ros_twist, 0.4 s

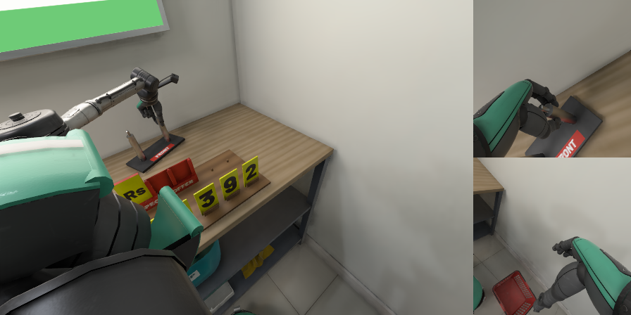R 248 -291 386, 0 0 -100, 99 17 -1, 96, tips 15 -12 123, 21 106 124, 4 106 125, -13 107 122, -28 104 102. L 309 810 116, 0 0 -100, -4 -100 0, 17, tips 15 -31 124, 24 -63 125, 6 -62 125, -9 -41 57, -21 -41 52. Base. Head 48 36. Camera 117 65 475, 46 60 -65, 74 -67 -10

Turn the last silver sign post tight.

right_twist: {linear: {x: 0.000, y: 0.000, z: 0.000}, angular: {x: 0.00, y: 0.00, z: 0.00}}
right_gripper: {position: 0.096}
right_thumb: {thumb_x: 0.000, thumb_y: 0.000, thumb_z: 0.000}
right_index: {index_x: 0.000, index_y: 0.000, index_z: 0.000}
right_middle: {middle_x: 0.000, middle_y: 0.000, middle_z: 0.000}
right_ring: {ring_x: 0.000, ring_y: 0.000, ring_z: 0.000}
right_little: {little_x: 0.000, little_y: 0.000, little_z: 0.000}
left_twist: {linear: {x: -0.003, y: 0.003, z: 0.001}, angular: {x: 0.02, y: 0.02, z: -1.78}}
left_gripper: {position: 0.002}
left_thumb: {thumb_x: 0.000, thumb_y: 0.000, thumb_z: 0.000}
left_index: {index_x: 0.000, index_y: 0.000, index_z: 0.000}
left_middle: {middle_x: 0.000, middle_y: 0.000, middle_z: 0.000}
left_ring: {ring_x: -0.001, ring_y: -0.006, ring_z: -0.003}
left_little: {little_x: -0.001, little_y: -0.002, little_z: -0.003}
cmd_vel: {linear: {x: 0.000, y: 0.000}, angular: {z: 0.000}}
head: {pan: 0.00, tilt: 0.00}
